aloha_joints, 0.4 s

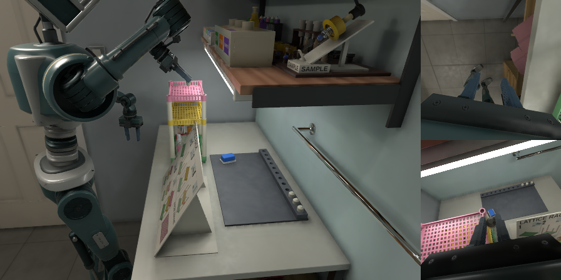R joints 126 12 -109 107 82 -94 -60, 476 -63 423, 61 -37 -70, -51 -86 1, 20. L joints 32 62 -64 117 -125 78 98, 331 271 62, 0 0 -100, 70 -71 0, 46. Torso joints 501. Base. Camera -88 -990 670, 53 73 -44, 81 -59 0
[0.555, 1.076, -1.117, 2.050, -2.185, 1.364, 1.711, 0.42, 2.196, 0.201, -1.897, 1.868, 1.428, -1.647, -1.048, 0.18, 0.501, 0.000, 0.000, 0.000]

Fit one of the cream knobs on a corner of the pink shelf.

[0.554, 1.077, -1.117, 2.050, -2.185, 1.362, 1.711, 0.42, 2.077, 0.182, -1.957, 1.680, 1.289, -1.561, -1.161, 0.00, 0.502, 0.000, 0.000, 0.000]
